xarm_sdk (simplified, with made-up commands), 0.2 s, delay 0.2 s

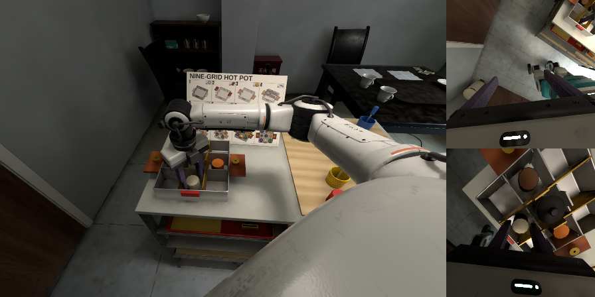R 492 -163 68, 0 0 -100, 14 -99 0, 53. L 301 321 497, 0 0 -100, 0 -100 0, 128. Base. Head -34 45. Camera 137 -46 570, 59 -40 -70, -57 -82 0
right.set_servo_cartesian([491.9, -162.5, 68.4, -180.0, -0.1, 7.9])
right.set_gripper_position(350)
left.set_servo_cartesian([301.5, 321.1, 496.7, 180.0, 0.0, 0.1])
left.set_gripper_position(850)
base.move(0.0, 0.0, 0.0)
head.move(-34.5, 44.7)

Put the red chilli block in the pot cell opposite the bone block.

right.set_servo_cartesian([485.1, -169.9, 137.3, -179.6, 0.3, 7.9])
right.set_gripper_position(463)
left.set_servo_cartesian([301.3, 321.1, 496.7, 180.0, 0.0, 0.1])
base.move(-0.1, 0.0, 0.0)
head.move(-34.4, 44.7)
